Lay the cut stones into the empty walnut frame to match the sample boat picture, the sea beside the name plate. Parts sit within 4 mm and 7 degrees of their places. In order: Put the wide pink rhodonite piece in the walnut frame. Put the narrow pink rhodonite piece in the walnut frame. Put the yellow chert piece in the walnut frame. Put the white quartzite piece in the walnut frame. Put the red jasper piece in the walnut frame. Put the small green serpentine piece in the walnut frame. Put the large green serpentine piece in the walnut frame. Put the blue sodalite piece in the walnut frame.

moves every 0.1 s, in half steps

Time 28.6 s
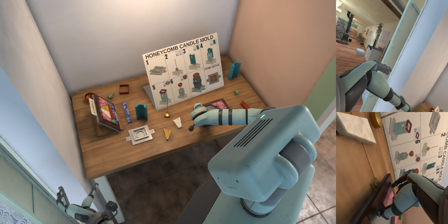C552 R548761457547583529463488592042t513502604i512576606m505537561e606705405 L437686326478528594597512519081t513510603i518411604m503411605e490726238

R501488498518500508500m500500502
R498494508511500504500m500500501
R493496517e491494511
R492498518
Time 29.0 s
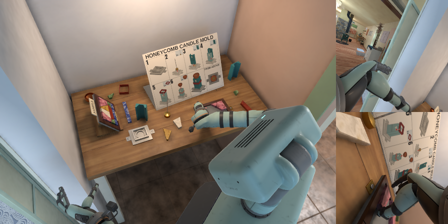C552 R548760459545582537464479591042t513502604i512576606m505537562e606705405 L437686326478528594597512519081t513510603i518411604m503411605e490726238

R494498515
R498498508
hold
hold
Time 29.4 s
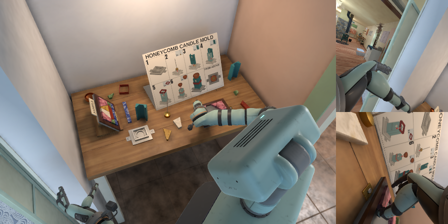C552 R547761461545582537464479591042t513501604i512576606m505537562e604704406 L437686326478528594597512519081t513510603i518411604m503411605e490726238

R497474496500494500500t500502501
R497454494500488500500t500498501i500504500
R496456491498476499500t500496500i500505500
R491466488497462501500
